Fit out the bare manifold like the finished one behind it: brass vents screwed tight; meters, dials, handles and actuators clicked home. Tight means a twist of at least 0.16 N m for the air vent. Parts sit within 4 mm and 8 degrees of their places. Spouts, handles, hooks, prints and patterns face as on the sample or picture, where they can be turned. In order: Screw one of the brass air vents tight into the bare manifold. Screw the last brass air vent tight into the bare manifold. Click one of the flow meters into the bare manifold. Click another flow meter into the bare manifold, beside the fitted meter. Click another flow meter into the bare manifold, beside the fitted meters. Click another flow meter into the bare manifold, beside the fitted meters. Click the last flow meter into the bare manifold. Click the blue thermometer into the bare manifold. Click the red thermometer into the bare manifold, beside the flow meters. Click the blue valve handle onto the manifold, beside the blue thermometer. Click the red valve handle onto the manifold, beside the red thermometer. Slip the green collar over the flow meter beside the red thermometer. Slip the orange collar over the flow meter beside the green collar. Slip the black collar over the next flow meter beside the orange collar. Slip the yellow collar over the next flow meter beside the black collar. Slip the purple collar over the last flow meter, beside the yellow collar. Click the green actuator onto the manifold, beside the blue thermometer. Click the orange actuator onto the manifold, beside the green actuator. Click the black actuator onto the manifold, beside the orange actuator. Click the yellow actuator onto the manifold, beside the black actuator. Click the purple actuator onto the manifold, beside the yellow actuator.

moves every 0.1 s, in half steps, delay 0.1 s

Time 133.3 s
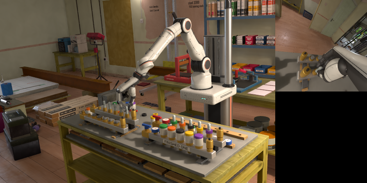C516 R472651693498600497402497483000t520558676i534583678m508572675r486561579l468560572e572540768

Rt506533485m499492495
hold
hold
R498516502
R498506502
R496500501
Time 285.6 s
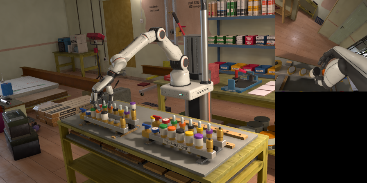C516 R438645697500600500409500458045t521534677i534600678m509600678r486558594l470555584e531552790

R597468513
R599482513
R603492514
R603496514
R603498514
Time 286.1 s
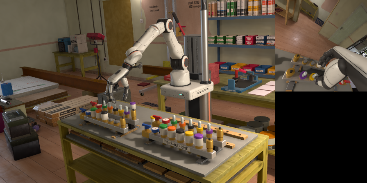C516 R463638700499600499409499458048t521532677i534601678m509601678r486558594l470555584e547539799

R601504514
R601510514
R601518514
R597528513
R593542514502502498500
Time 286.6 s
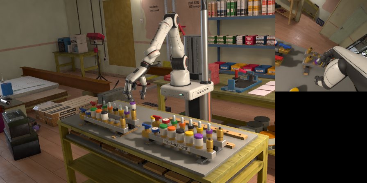C516 R491640703499600499409499458048t521532677i534601678m509601678r486558594l470555584e559532807

R583558513
R562570510
R540578508
R523570504
R511550504
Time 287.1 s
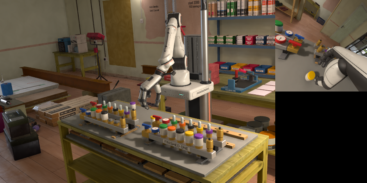C516 R511656706499600500409499459048t521532677i534601678m509601678r486558594l470555584e563533805

R503526504
R501514504
hold
hold
hold
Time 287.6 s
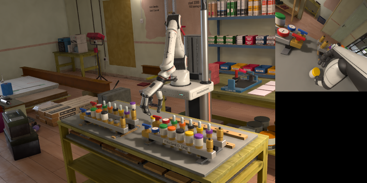C516 R512664706500600500409500459048t521532677i534601678m509601678r486558594l470555584e562535801

R498498502
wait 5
R499496504
hold
hold
hold
R500508502
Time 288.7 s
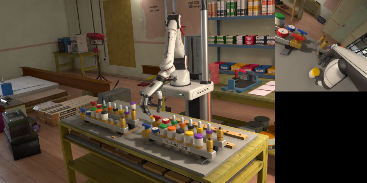C516 R512664706500600500409500459048t521532677i534601678m509601678r486558594l470555584e562535801

R500518502
R499532504500498500500
R499540504
R501536504
R500524502
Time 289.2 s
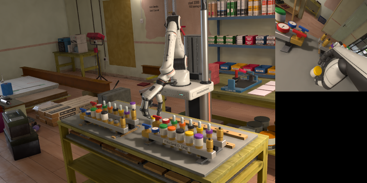C516 R512671706500600500409501458048t521532677i534601678m509601678r486558594l470555584e561537797

R500510502
R500502502t500503500i500499500m500497500
R500500502t500505500i500497500m500495500
R500502502t500505500
Rt500505500i500497500m500495500
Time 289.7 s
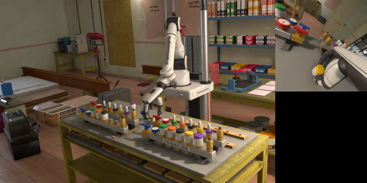C516 R512675706500600500409500458043t521534677i534599678m509599678r486558594l470555584e560538795

Rt500504500i500497500m500495500
R500500502t500504500i500497500m500495500
Rt500500499i500501501m500499500
Rt501508498i499498500m500497499r500500499l501500499
R499500504t501517496i499494499m500493497r500500496l501500496
R499500504t502523494i498490497m499490496
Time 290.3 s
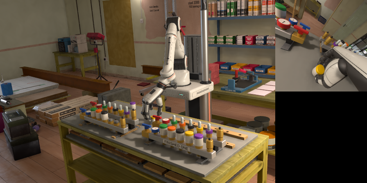C516 R512675706500600500409500458036t521538676i534597678m509594678r486558593l470555584e560538794

Rr500500496l501501496
R500498502i499490497m499489496r500500496l501501496
R500488502r500500496
R498472502r500501496l500501497
R496446501r499501496l500501497
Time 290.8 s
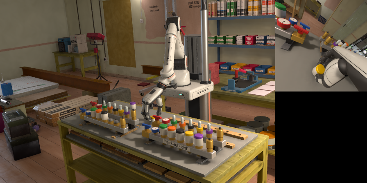C516 R512675706500600500409500458033t522540676i534596678m508593678r486557587l470557578e560538795

R490424500
R479410495t501521494r499501496l500501497
R466404491
R449410488500500500500
R437418486r500502498l500501499
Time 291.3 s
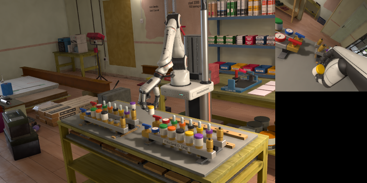C516 R507655704500600500409500458033t521540676i534596678m508593678r486559581l469558574e562533804

R428432481
R420442478
R413454477
R409460478
R407466476
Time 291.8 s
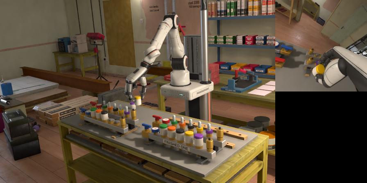C516 R487637698501600500409501458033t521540676i534596678m508593678r486560580l469559573e556535803

R405472477
R403482477
R405492477
R407514476
R415536477
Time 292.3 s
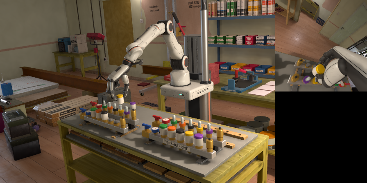C516 R460632691501600501409501458033t521540676i534596678m508593678r486560580l469559573e543544793

R439558485
R464568492
R486558498
R496540501
R502518502
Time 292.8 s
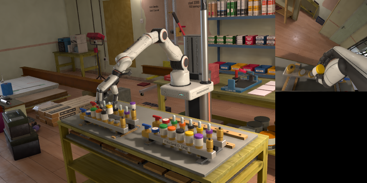C516 R445646687501600501409501458033t521540676i534596678m508593678r486560580l469559573e533555785

R502508502
hold
hold
hold
hold
hold
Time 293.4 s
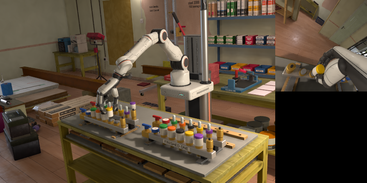C516 R445649687500600500409500458033t521540676i534596678m508593678r486560580l469559573e533556785

hold
R503504504
R503512504
R503518504
R501520504
R501518504
R500514502498500500500
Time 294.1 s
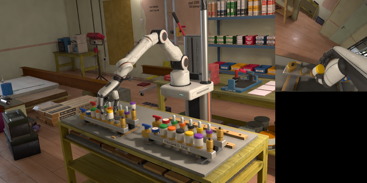C516 R446653687500600500409500458033t521540676i534596678m508593678r486560580l469559573e533557784

R500508502
R501504504
hold
hold
R500496502
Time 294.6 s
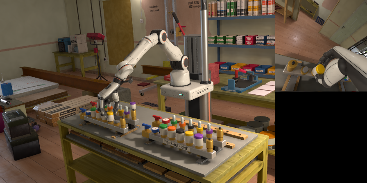C516 R446656687500600499409500458033t521540676i534596678m508593678r486560580l469559573e532557784

hold
R500498502t502525493i498488497m500487495r500501500
R500504502t503534489i497483496m500483494
R501510504t503535488m500482493
R503514504i498482495
R503518506
R503522506
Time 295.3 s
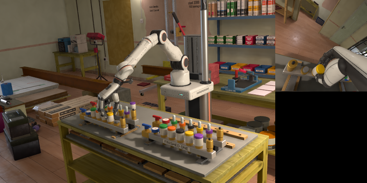C516 R445657687499600499409499458032t521541676i533595678m509593678r486561580l469559573e532557783

R503526506
R503530506
R503534506t504535487i497483495
hold
hold
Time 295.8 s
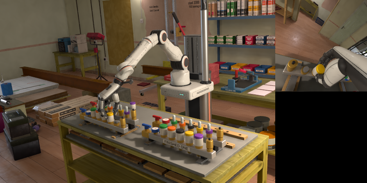C516 R445658687499600498409498458032t521541675i534595678m509593677r486561580l469559573e532558783

hold
R503520506
R503508504
R501500504
R501494504
R501492504
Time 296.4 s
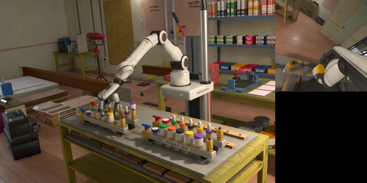C516 R445657687500600499409500458032t521541676i534595678m509593677r486561580l469559573e532558783

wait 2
R500496502t502518495i499491498m499491497
Rt500499500i500499500m500499500
R501498504i500501500m500501500
Rt500499500i500502500m500502500
Rt500499500i500502500m500502500
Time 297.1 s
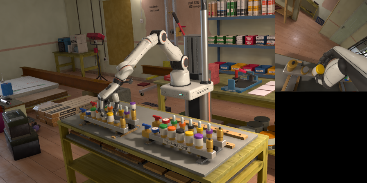C516 R445657687500600499409499458036t521538676i534597678m509595678r486561580l469559573e532558783

Rt500498500i500502500m500502500
R502496502t500497500i499503500m500503500
R502486502t500498500i500502500
R500468502t500498500i499500500m500502500r500499502l501497504
R501440504500502500500i500498500r500497509l500498504
R504420514500506500500t500497501i500501500m500503500r500498506l501497508
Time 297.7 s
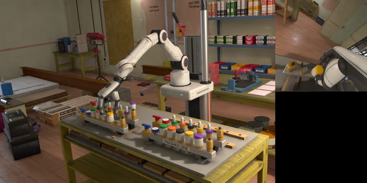C516 R445653687500600499409500458042t521535676i533600678m509598678r486560581l469558574e533556784

R515426544500512500500
R524444575502516500500r500500503l501500504
R530470597502518500500t501499500l501500503
R533492606502520500500r500500503
R533508608502520498500r500500503l500500502
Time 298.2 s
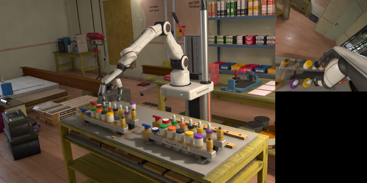C516 R451638704499600499404499471047t521532677i534601678m509601678r486558589l470556582e540544795

R533514608502520498500r500500503l500500502
R533522606504520497500
R533526604504520499500r500499502
R533528606504520499500
R533528604504520497500
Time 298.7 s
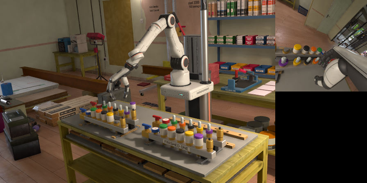C516 R460643733499600499401499490048t522532677i534601678m509601678r486558593l470556585e551533811

R532530602504518497500
R533532604502518498500
R533532604502520500500
R532532602504520499500
R532534602504520497500
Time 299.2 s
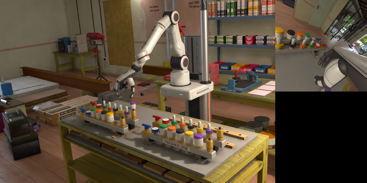C516 R468652760499600499400499508048t522532677i534601678m509601678r486557593l470556585e559528823

R532534600502520498500
R532536598502518500500
R528536585502516500500
R520534562504512499500
R512528537504508499500
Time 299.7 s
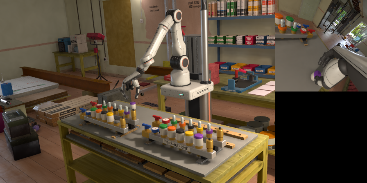C516 R476661786500600499403500524048t522532677i534601678m509601678r486557593l470556585e566526832

R505518517
R501510506
hold
hold
hold
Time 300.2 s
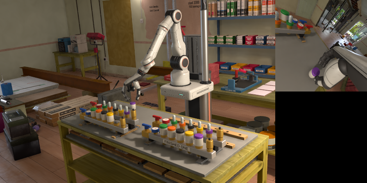C516 R477665789500600500404500526048t522532677i534601678m509601678r486557593l470556585e565526831

hold
hold
R502500500
hold
hold
R500500500
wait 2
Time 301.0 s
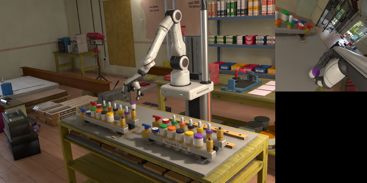C516 R477665789500600500404500526048t522532677i534601678m509601678r486557593l470556585e565526831

R500508502
R500518502
R500532500498500500500
R500540500
R500538502
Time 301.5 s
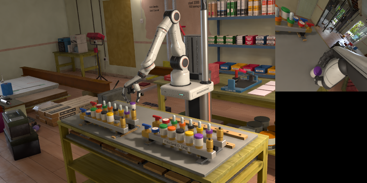C516 R477670788500600500404500526048t522532677i534601678m509601678r486557593l470556585e562527828

R500524500
R500512502
R500504502t500503500i500497500m500497500
R500502502t500505500i500495500m500495500
Ri500495500m500495500
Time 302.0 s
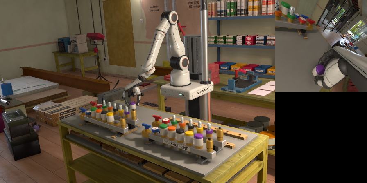C516 R477676788500600500404500526045t522533677i534600678m509600678r486557593l470556585e557528824

R500502500t500504500i500495500m500495500
Rt500504500i500495500m500495500
R500502502t500499500i500499500m500495500
Rt500501500i500499500m500499500
Rt500510498i499495499m500497499r500500498l500500498
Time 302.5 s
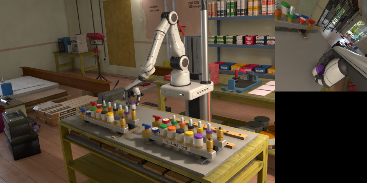C516 R477676788500600500404500526036t522536677i534595678m509593678r486557593l470556585e556528824

Rt501519495i499491497m500494497r500500496l501500496
Rt502524493i499489497m500491496r500500496
Rr500500496l501501496
R500498500i498488497m499490496r500500496l501501496
R500490500t502522494r500500496
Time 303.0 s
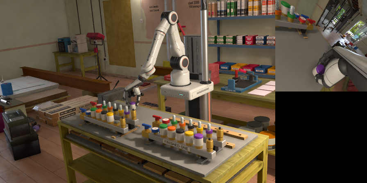C516 R477676789500600500404500526033t521539676i534594678m509593677r486557588l470556580e556528824

R500476498500498500500r499501496l500501497
R499452494500496500500r499501496l500501497
R498432486500492500500
R493418469500488500500r500501497l500501497
R490416451500484500500
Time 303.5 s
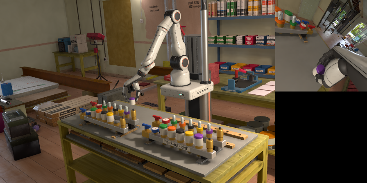C516 R477665786500600500402500522033t521539676i534594678m508593677r486558583l470558575e563527830

R485422433500480500500
R483434422500478498500m500490497r500502498l500501499
R482446414500476498500
R482454410498476500500
R481460406498478500500t503522494r499502499
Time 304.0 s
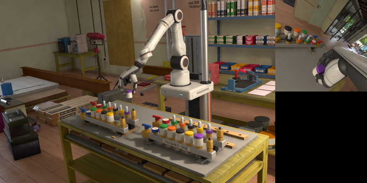C516 R473646765500600501400500502033t521539676i534594678m508593678r486560580l469559573e567526832

R481466406498480500500
R478472402498480500500
R478474402498480500500
R478478402498480500500
R480480400496480501500
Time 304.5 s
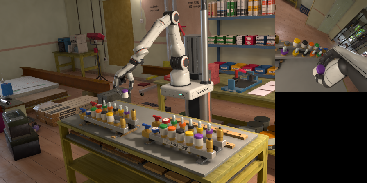C516 R467638738500600501402500483033t521539676i534594678m509593678r486561579l469560572e559528821

R480482402496482501500
R478482400496484501500
R478486400496484501500
R478490398496484501500
R480496402498484500500
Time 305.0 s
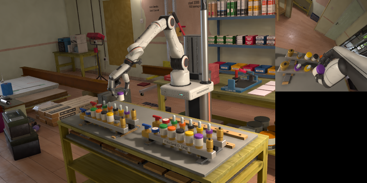C516 R462634710501600501406501466033t521539676i534594678m509593678r486561579l469560572e549535806

R478502402496484503500
R478514400496486503500
R479528406496488501500
R484546424496488501500
R487558445496490503500
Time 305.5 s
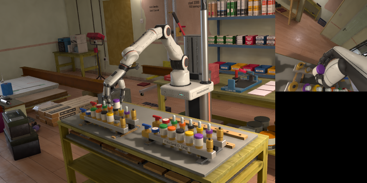C516 R457638683501600501412501453033t521539676i534594678m509593678r485561579l469560572e540549788

R491552471
R497538492496498501500
R498520502
R499508504
R499502504
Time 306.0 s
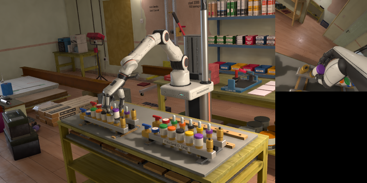C516 R455649677500600500414501450033t521539676i534594678m509593678r485561579l469560572e536557781

hold
hold
R500496502
hold
hold
hold
R501496504
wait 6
R498504502
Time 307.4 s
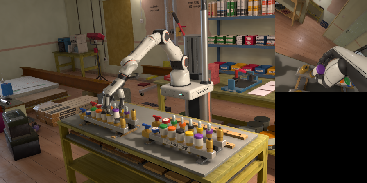C516 R455649677500600500413500450033t521539676i534594678m509593678r485561579l469560572e536557781

R498512502
R498518502
R499520504
R499520504
R501518504
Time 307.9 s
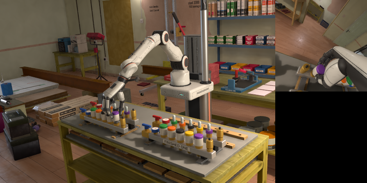C516 R455654677500600500413500450033t521539676i534594678m509593678r485561579l469560572e535558780

R500510502
R500504502
R500498502
hold
hold
R501504504t504531490i498482495m500485494
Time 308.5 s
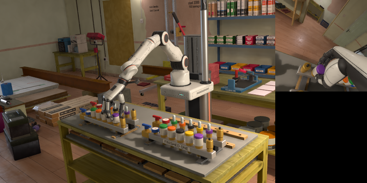C516 R455656677500600500413500450033t521539676i534594678m509593678r485561579l469560572e535559780

R501510504t505535488i497480494m500483493
R501514504t505536488
R501514504m499483493
R501518506
R501524506
